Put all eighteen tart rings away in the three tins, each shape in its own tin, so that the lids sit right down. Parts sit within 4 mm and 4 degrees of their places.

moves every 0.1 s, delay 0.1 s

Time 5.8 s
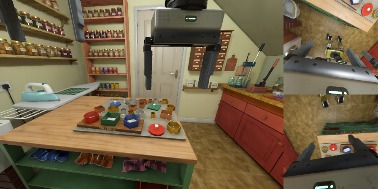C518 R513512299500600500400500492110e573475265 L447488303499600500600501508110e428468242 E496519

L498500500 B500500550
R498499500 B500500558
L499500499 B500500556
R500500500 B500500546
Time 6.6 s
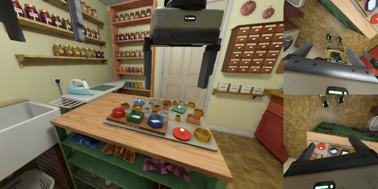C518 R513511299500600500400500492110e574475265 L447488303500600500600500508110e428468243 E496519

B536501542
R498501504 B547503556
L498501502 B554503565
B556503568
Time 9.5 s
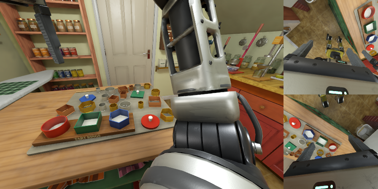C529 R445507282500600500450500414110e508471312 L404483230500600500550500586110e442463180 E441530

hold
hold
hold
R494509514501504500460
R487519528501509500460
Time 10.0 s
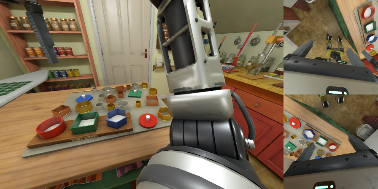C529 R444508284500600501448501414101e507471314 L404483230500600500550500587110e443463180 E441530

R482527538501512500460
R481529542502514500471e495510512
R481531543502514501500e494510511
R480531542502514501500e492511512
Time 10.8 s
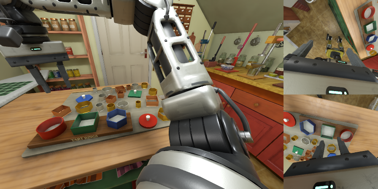C529 R428533317500600505420503440042e500482324 L404484230500600500550500587110e443463180 E441530

R481533541503514502500e484525514
R481533541503514502500e484527514
R481534541502514502500
R481535540502514502500
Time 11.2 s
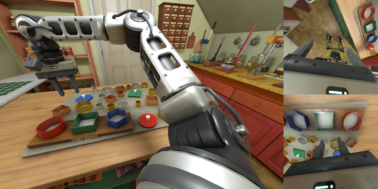C529 R418549337500600509408503462042e491496331 L404483230500600500550500587110e443463180 E441530

R481535540503514502500
R481535539502514502500e478531504
R481535539502514502500
R482535538502513502500
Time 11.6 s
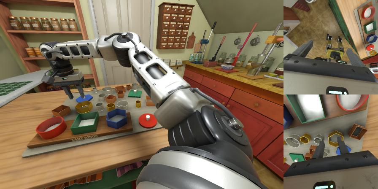C529 R411563352500599511402502480042e483504332 L404483230500600500550500587110e443463180 E441530

R485529531502510502500
R489521522502508502500
R493510511
hold
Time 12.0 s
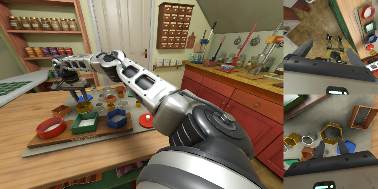C529 R405575365499599514400500495042e472518329 L404483230500600500550500587110e443463180 E441530

hold
hold
hold
hold
R500517500
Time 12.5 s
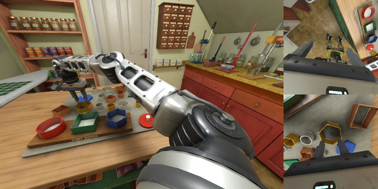C529 R405575365499599514400500494042e472518329 L404483230500600500550500587110e443463180 E441530

R499532499
R499529500
R499514500500500500514
R500504500
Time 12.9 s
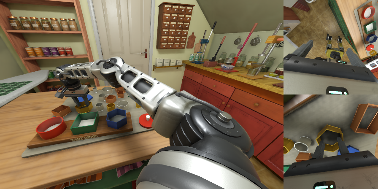C529 R405585364499599514400500494056e472522330 L404483230500600500550500587110e443463180 E441530

hold
hold
R500501500
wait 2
R500478500
R502457499
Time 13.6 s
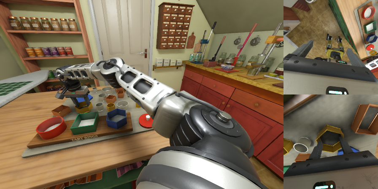C529 R405584364499599514400500494055e472522330 L404483230500600500550500587110e443463180 E441530

R512461494500499500500
R524481488500498500500
R532490484500498500500
R540489479500497500500
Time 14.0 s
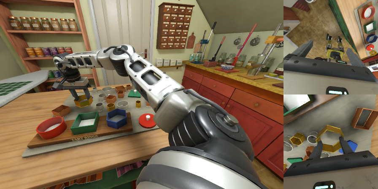C529 R414570360499599514400500492055e484510336 L404483230500600500550500587110e443463180 E441530

R546488475500496500500
R549489473499496500500
R550491474499496499500
R550493474500496499500
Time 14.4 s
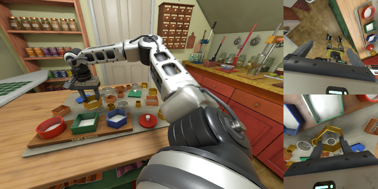C529 R432566351497599514401499487055e502505342 L404483230500600500550500587110e443463180 E441530

R551495474500496499500
R551497473499496499500
R548499475499496499500
R540500479499496499500
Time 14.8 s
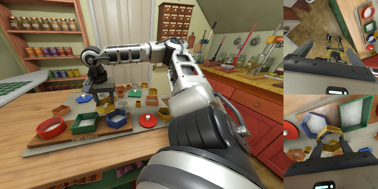C529 R456564339497599514402500480055e528509346 L404483230500600500550500587110e443463180 E441530

R529503485
R514509493500499499500
R504512499
R500508500
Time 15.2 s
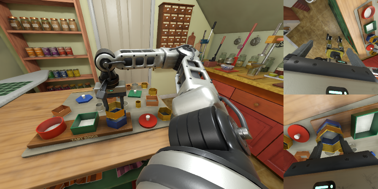C529 R464567335497599514403500477055e535514346 L404483230500600500550500587110e443463180 E441530

R500502500
hold
hold
R500501500
R500505500499500501500
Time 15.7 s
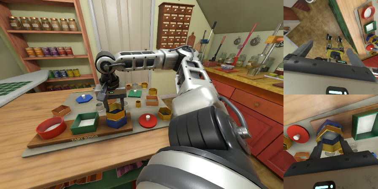C529 R464568335497599514403500477055e535514346 L404483230500600500550500587110e443463180 E441530

R500519500
R501531500e499514503
R500526500e498513503
R500514500e499510502
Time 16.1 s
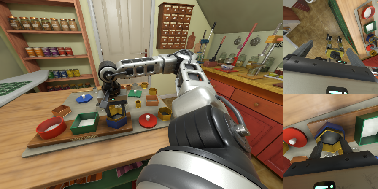C529 R464577335497599513403500477055e535519347 L404483230500600500550500587110e443463180 E441530

R500505500
hold
hold
R500500500500500500490
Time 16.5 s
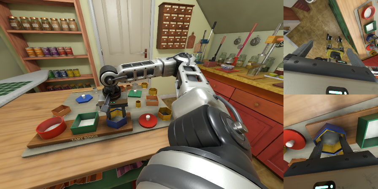C529 R464579335496599513403499477055e535520347 L404483230500600500550500587110e443463180 E441530

hold
hold
hold
R500492500
R500477500
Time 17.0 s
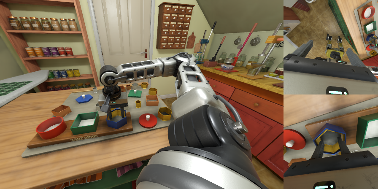C529 R464578335496599513403499477045e535520347 L404483230500600500550500587110e443463180 E441530

R509474502500503500500
R526484506498507500500
R541495510497511500489
R551500513497514500500
